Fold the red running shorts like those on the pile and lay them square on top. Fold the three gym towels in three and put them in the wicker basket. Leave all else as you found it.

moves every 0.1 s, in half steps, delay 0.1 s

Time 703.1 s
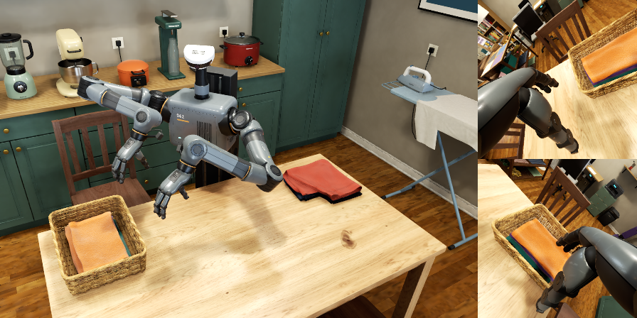C531 R408709575506600506427509432096t517487622i529606623m506607625r482607621e352653648 L450711529504600504573495568096t517513622i529394623m506393624r482393621e538709572

hold
hold
hold
hold
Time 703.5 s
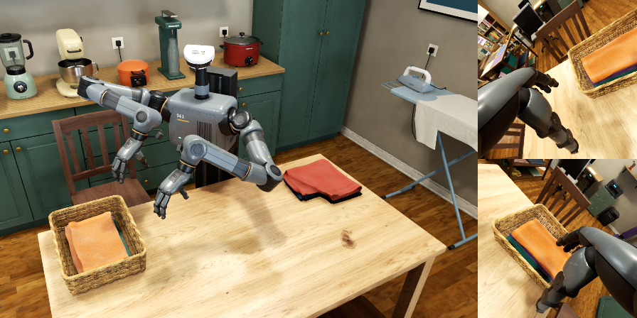C531 R408709575506600506427509432096t517487622i529606623m506607625r482607621e352653648 L450711529504600504573495568096t517513622i529394623m506393624r482393621e537709572

hold
hold
hold
hold
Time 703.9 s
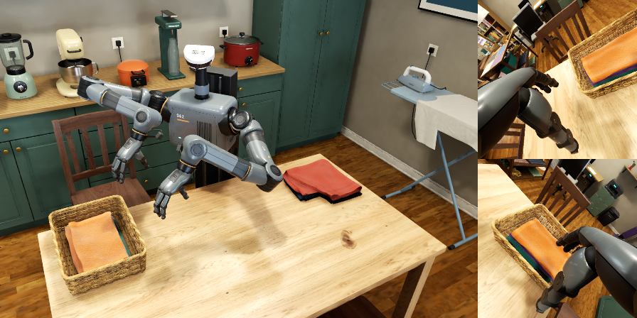C531 R408709575506600506427509432096t517487622i529606623m506607625r482607621e352653648 L450711529504600504573495568096t517513622i529394623m506393624r482393621e537709572

done
